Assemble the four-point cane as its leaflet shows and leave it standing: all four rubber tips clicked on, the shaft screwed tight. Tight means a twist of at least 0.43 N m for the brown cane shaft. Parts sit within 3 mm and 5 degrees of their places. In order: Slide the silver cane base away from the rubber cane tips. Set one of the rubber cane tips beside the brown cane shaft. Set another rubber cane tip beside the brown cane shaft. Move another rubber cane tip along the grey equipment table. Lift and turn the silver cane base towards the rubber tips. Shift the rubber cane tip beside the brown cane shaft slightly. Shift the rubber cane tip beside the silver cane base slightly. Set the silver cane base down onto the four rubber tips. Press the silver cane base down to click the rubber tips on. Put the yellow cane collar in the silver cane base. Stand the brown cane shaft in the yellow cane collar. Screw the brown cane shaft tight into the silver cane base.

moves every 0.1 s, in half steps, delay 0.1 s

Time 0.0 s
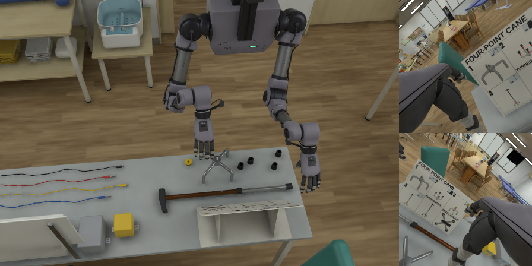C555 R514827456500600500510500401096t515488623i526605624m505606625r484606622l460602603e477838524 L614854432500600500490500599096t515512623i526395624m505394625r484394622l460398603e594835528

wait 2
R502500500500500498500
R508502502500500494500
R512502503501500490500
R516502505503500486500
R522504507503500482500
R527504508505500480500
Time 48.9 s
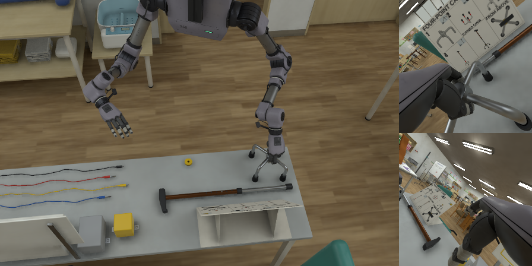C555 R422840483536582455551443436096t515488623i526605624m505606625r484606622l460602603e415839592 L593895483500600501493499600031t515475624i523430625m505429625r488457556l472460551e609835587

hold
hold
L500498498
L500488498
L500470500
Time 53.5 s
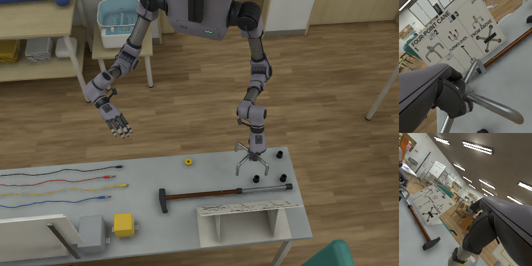C555 R422840483536582455551443436096t515488623i526605624m505606625r484606622l460602603e415839592 L563887481496600506495494600022t514471624i522432625m505436624r488457556l472460551e575849581

L413518491502502506500
L436534494502502504500
L466546498
L490548499
L500544498
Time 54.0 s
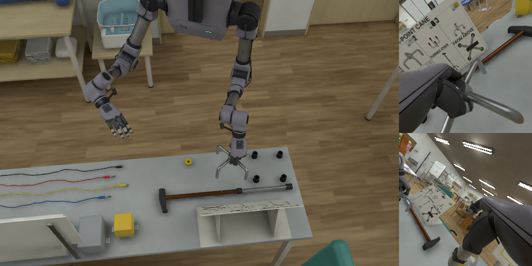C555 R422840483536582455551443436096t515488623i526605624m505606625r484606622l460602603e415839592 L545894480493599509497491600022t514471624i522432625m505436624r488457556l472460551e559851580

L500534500
L500524500
L502518500
hold
hold
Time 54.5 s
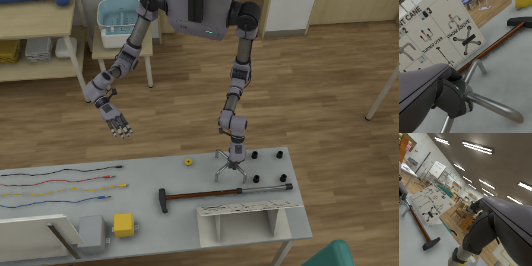C555 R422840483536582455551443436096t515488623i526605624m505606625r484606622l460602603e415839592 L545903480493599509497491600022t514471624i522432625m505436624r488457556l472460551e559851580

Lt502488497m500503498
hold
L500500500t502491498i500507499m500502499
Lt501497499i500502499m500500501
Lt500501500i500499500m500499501
Lm500498501
Li500499500m500498500
Lt500501500m500498500
Lt500503500i500497500m500496500
Lt500508500i501493500m500491500r500502503l500501502
Lt500511500i501490500m500488500r500502504l500502505
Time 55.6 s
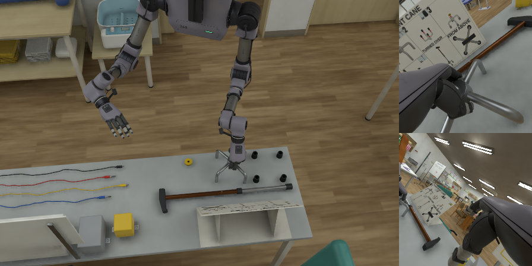C555 R422840483536582455551442436096t515488623i526605624m505606625r484606622l460602603e415839592 L546903480493599508497491600028t514474624i523429625m505434624r488457556l472460551e559851580

Lt501511500i501491500m500488500r500502509l501502506
Li500495500r500501508l500501505
Li500499501m500496501r500501506l500500503
Lt500502501i500500501r500500507l500500502
Li500501500
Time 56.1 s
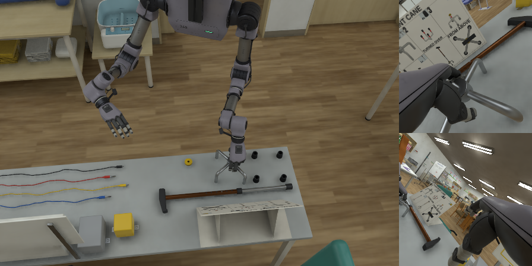C555 R422840483536582455551442436096t515488623i526605624m505606625r484606622l460602603e415839592 L546903480493599508497492600054t515487624i524418626m505419625r489460566l473462558e559851580

L500500498500502500500
L502492492500512500500
L503480486500522500500r500499500
L503458488500516500500r500500498
L504436494r500500496
